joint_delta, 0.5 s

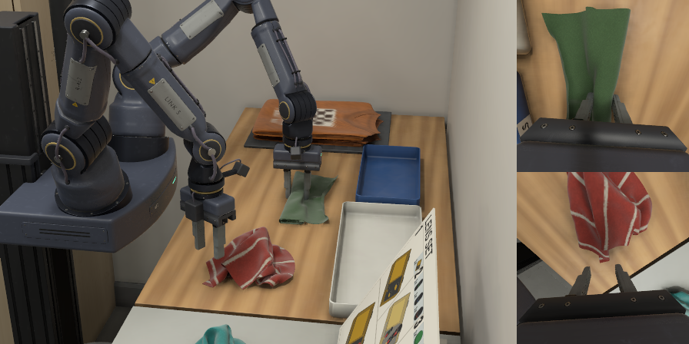R joints 14 22 7 129 -44 34 -26, 339 -253 83, 0 0 -100, 83 -56 1, 45. L joints 6 50 14 104 -52 40 -43, 460 156 14, 0 0 -100, -100 0 0, 34. Torso joints 530. Base. Camera 703 -1640 893, -17 90 -41, 98 18 -1

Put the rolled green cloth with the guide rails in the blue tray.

R500500500500500500500499 L501503502497503502497490 B500500500
